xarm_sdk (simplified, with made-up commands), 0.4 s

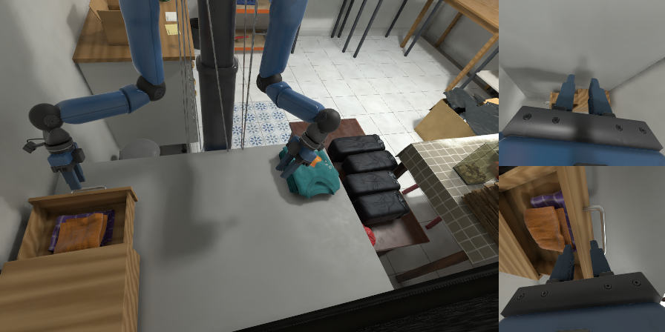R 386 -456 168, 36 5 -93, -93 -11 -36, 30. L 384 217 209, 27 -51 -82, 95 27 15, 27. Base. Camera 854 -11 900, -58 13 -81, 9 99 10
right.set_servo_cartesian([386.0, -455.9, 168.4, -159.0, 0.5, -83.0])
right.set_gripper_position(274)
left.set_servo_cartesian([384.3, 217.5, 209.3, 169.9, 33.7, 100.0])
left.set_gripper_position(240)
base.move(0.0, 0.0, 0.0)

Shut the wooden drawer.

right.set_servo_cartesian([352.8, -459.2, 133.2, -152.8, 0.5, -82.9])
left.set_servo_cartesian([383.8, 217.6, 209.5, 169.8, 33.7, 99.9])
base.move(-0.2, 0.0, 0.0)
